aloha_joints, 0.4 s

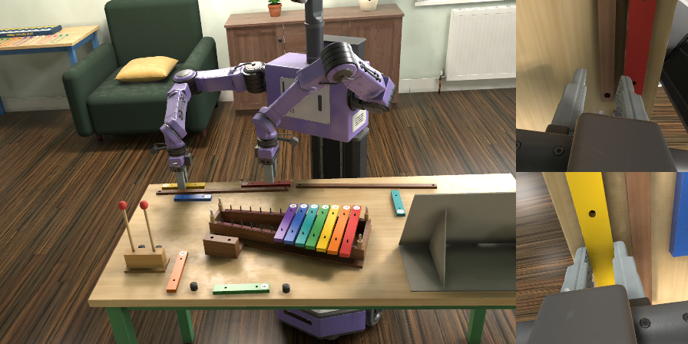R joints 77 74 91 112 -69 -97 -54, 452 -336 19, 0 0 -100, 86 52 0, 25. L joints 131 0 55 117 -44 -55 35, 320 -30 61, 0 1 -100, -94 -33 0, 33. Torso joints 656. Base. Camera 1548 879 913, -69 -54 -48, -58 81 -8
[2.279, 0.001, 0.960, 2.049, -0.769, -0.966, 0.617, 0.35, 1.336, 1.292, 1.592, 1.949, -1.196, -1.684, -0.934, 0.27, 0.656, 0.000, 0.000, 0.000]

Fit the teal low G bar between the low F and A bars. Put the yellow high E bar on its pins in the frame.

[2.313, -0.156, 0.993, 2.004, -0.716, -0.888, 0.876, 0.35, 1.334, 1.290, 1.591, 1.948, -1.197, -1.683, -0.935, 0.18, 0.657, 0.000, 0.000, 0.000]
